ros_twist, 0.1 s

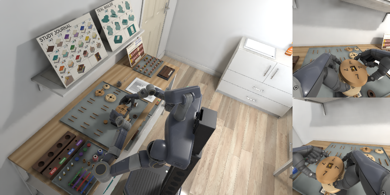R 416 -178 142, 14 67 -72, 99 -13 8, 44, tips 15 7 124, 15 89 126, 6 43 72, -10 40 65, -21 39 58. L 429 -100 142, -4 -70 -71, -99 13 -7, 46, tips 15 -4 125, 15 -86 126, 6 -44 73, -10 -40 65, -21 -40 58. Base. Camera 106 822 1321, 12 -70 -70, -94 -31 15

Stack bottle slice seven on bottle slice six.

right_twist: {linear: {x: -0.003, y: 0.002, z: -0.046}, angular: {x: 0.00, y: 0.00, z: 0.00}}
right_gripper: {position: 0.044}
right_thumb: {thumb_x: 0.000, thumb_y: 0.000, thumb_z: 0.000}
right_index: {index_x: 0.000, index_y: 0.000, index_z: 0.000}
right_middle: {middle_x: 0.000, middle_y: 0.000, middle_z: 0.000}
right_ring: {ring_x: 0.000, ring_y: 0.000, ring_z: 0.000}
right_little: {little_x: 0.000, little_y: 0.000, little_z: 0.000}
left_twist: {linear: {x: -0.007, y: 0.003, z: -0.037}, angular: {x: 0.00, y: 0.00, z: 0.00}}
left_gripper: {position: 0.046}
left_thumb: {thumb_x: 0.000, thumb_y: 0.000, thumb_z: 0.000}
left_index: {index_x: 0.000, index_y: 0.000, index_z: 0.000}
left_middle: {middle_x: 0.000, middle_y: 0.000, middle_z: 0.000}
left_ring: {ring_x: 0.000, ring_y: 0.000, ring_z: 0.000}
left_little: {little_x: 0.000, little_y: 0.000, little_z: 0.000}
cmd_vel: {linear: {x: 0.000, y: 0.000}, angular: {z: 0.00}}
